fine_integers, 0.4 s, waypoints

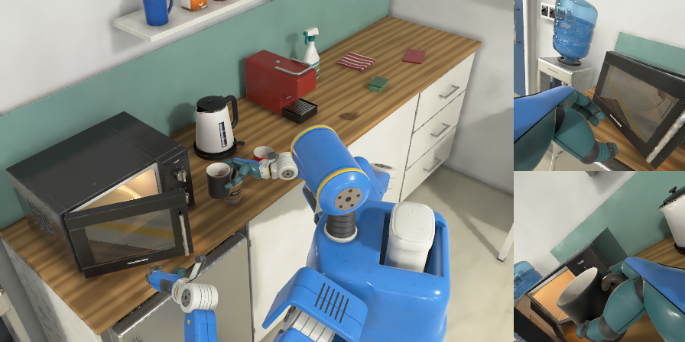R 473 -319 1098, 58 79 -17, 81 -59 0, 70, tips 15 5 124, 20 90 125, 4 91 125. L 499 60 1071, 21 -81 -54, -97 -26 0, 42, tips 15 -19 124, 21 -75 126, 4 -75 125. Base. Camera -8 920 2171, 22 -75 -62, -97 -26 -3
47281,-31875,109767,-18190,-9221,-15322,7025,1476,536,12419,2036,9030,12546,365,9092,12545,49935,5959,107054,18557,-14274,10087,4162,1545,-1860,12411,2108,-7506,12553,423,-7538,12521,0,0,0

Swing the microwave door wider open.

47238,-31976,109833,-18188,-9242,-15327,5542,1867,4247,11750,2013,6491,12357,421,7764,12432,50477,-3320,106106,19084,-13907,10358,4170,1558,-1831,12415,2104,-7501,12555,419,-7549,12540,15,-5,1
